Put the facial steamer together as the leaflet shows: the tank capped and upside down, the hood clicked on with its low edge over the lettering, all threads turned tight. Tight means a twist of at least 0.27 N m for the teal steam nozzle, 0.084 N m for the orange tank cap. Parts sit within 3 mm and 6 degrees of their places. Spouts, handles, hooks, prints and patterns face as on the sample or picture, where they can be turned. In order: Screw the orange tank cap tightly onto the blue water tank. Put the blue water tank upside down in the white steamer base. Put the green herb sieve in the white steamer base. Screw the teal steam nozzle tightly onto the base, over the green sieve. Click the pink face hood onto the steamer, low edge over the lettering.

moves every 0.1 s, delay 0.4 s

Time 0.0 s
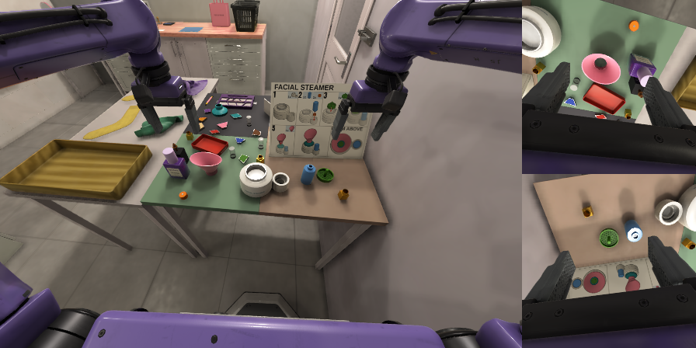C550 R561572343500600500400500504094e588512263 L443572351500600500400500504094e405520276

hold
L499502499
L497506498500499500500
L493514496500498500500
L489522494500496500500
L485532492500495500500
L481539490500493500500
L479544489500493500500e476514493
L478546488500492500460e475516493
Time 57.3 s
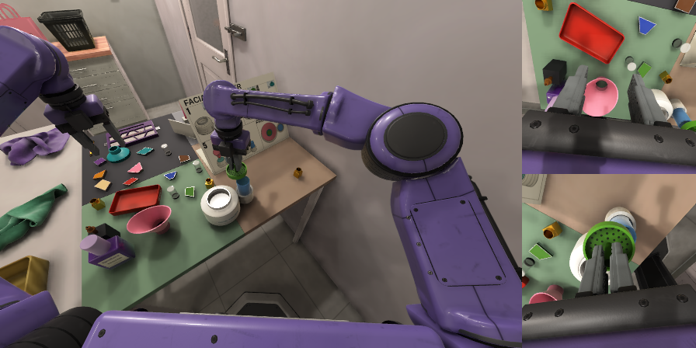C550 R479602343501600501598499482010e549539297 L394581344500600500584500554052e374557269

R484510483500472501500
R491510490500482501500
R496507495
hold
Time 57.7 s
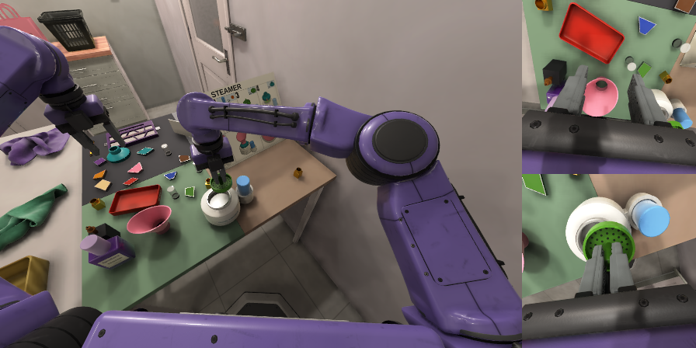C550 R468604332501600500591499541010e545543298 L394581344500600500584500554052e374557269

hold
hold
hold
R501501500
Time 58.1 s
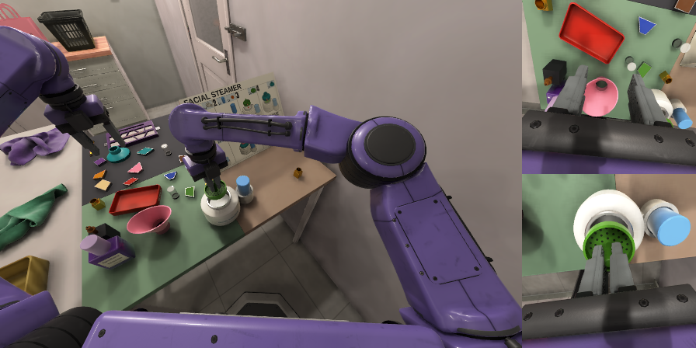C550 R465607328500600500581500559010e544545299 L394581344500600500584500554052e374557269

R501504500
R501509500
R501513499
R501517499
R501519499
R501520499
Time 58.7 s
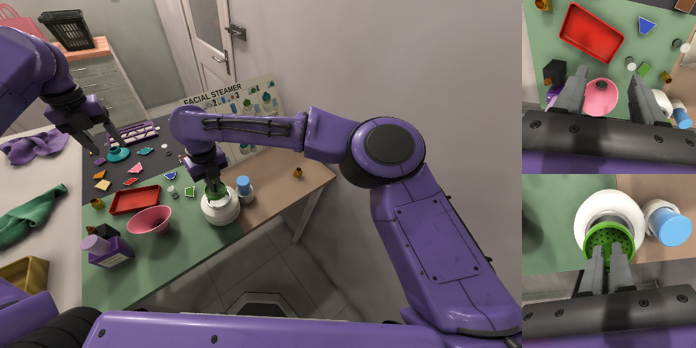C550 R465607328500600500581500559010e544546299 L394581344500600500584500554052e374557269

R501519499e501510504
R501517500e501511504
R501516500
R501514500
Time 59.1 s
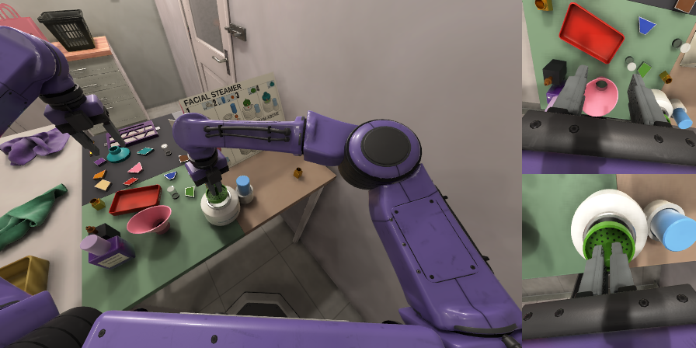C550 R465612328500600500581500559010e544547300 L394581344500600500584500554052e374557269

R500512500
R500510500
R500507500
hold
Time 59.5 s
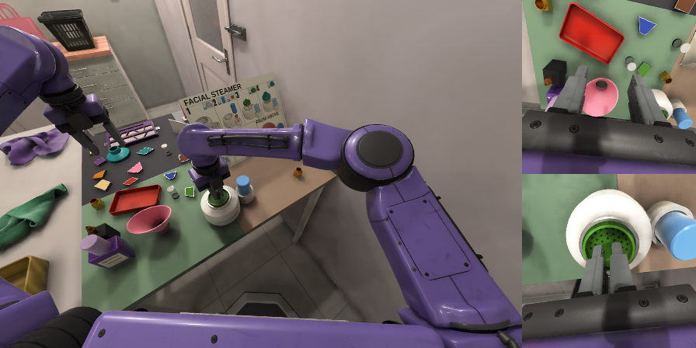C550 R466617328500600500581500559010e544550301 L394581344500600500584500554052e374557269

hold
hold
R500501499499500500512
hold
